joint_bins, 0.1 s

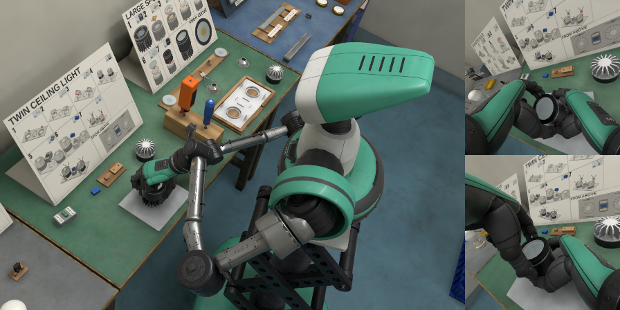R joints 12 21 -44 107 9 -32 82, 448 88 36, 11 85 -52, 99 -13 0, 48, tips 14 14 124, 23 77 125, 6 77 125, -10 43 56, -22 42 51. L joints 53 37 -67 122 21 -100 84, 446 87 87, 0 -1 -100, -95 -30 0, 71, tips 15 -3 124, 24 -89 125, 6 -90 125, -10 -40 66, -21 -39 60. Torso joints 270. Base. Camera 208 972 1384, 3 -64 -77, -95 -26 18

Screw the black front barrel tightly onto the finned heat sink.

128 128 128 128 128 128 128 87 128 128 128 128 128 128 128 128 128 128 128 128 128 128 128 128 128 128 128 128 128 128 181 128 125 128 128 130 128 128 130 128 128 128 128 128 128 128 128 128 128 128
